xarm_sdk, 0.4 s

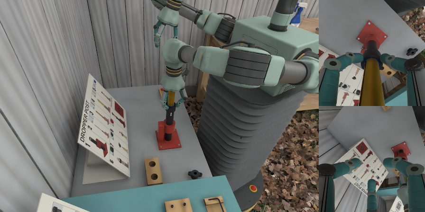R 354 -303 410, 29 -8 -95, -9 99 -10, 50, tips 0 -33 146, 29 16 146, -29 16 146. L 417 -94 237, 0 0 -100, -74 67 0, 38, tips 0 27 146, 24 -13 146, -24 -13 146. Base. Camera 797 452 799, -38 -65 -66, -87 49 3
right.set_servo_cartesian([354.5, -302.7, 409.7, -173.8, 16.3, -173.3])
right.set_gripper_position(300)
right.move_thumb(0.0, -33.2, 146.0)
right.move_index(28.7, 16.4, 146.2)
right.move_middle(-28.7, 16.2, 146.3)
left.set_servo_cartesian([416.8, -94.4, 236.5, -179.9, 0.1, -132.0])
left.set_gripper_position(227)
left.move_thumb(0.0, 26.8, 146.0)
left.move_index(23.7, -13.3, 146.1)
left.move_middle(-23.5, -13.3, 146.3)
base.move(0.0, 0.0, 0.0)

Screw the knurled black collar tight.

right.set_servo_cartesian([354.8, -302.7, 409.6, -173.8, 16.3, -173.3])
right.set_gripper_position(299)
right.move_thumb(0.0, -33.3, 146.0)
right.move_index(28.9, 16.4, 146.1)
right.move_middle(-28.9, 16.2, 146.3)
left.set_servo_cartesian([416.9, -94.6, 235.2, -180.0, 0.1, -135.6])
left.set_gripper_position(216)
left.move_thumb(0.0, 28.0, 146.1)
left.move_index(24.8, -13.2, 146.2)
left.move_middle(-24.5, -13.3, 146.4)
